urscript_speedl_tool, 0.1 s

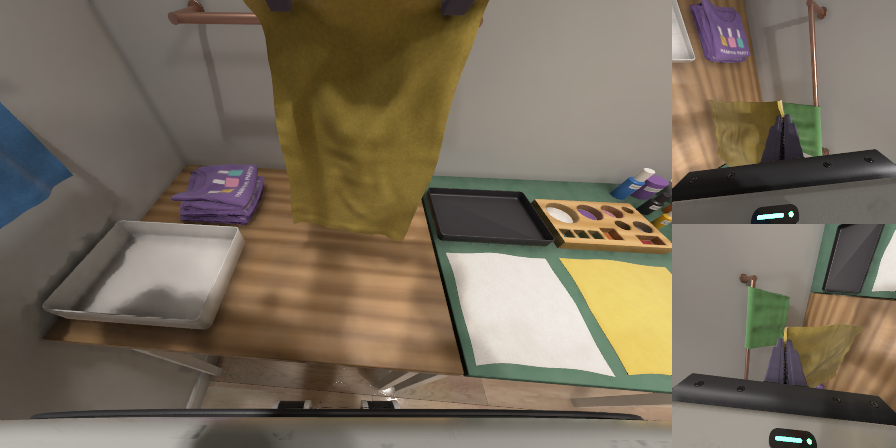R 114 21 298, 3 63 77, -3 77 -63, 3. L -59 22 329, 4 64 77, 3 -77 63, 3. Base. Head 0 50. Camera 1281, 0 77 64, 100 0 0

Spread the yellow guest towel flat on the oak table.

speedl(in_tool([-0.013, -0.036, 0.078, 0.02, -0.09, 0.05]), a=5) # right
rq_move(252) # right
speedl(in_tool([0.015, 0.025, 0.069, -0.03, -0.11, 0.03]), a=5) # left
rq_move(252) # left
set_base([0.000, 0.000, 0.00])
set_head([0.00, 0.00])
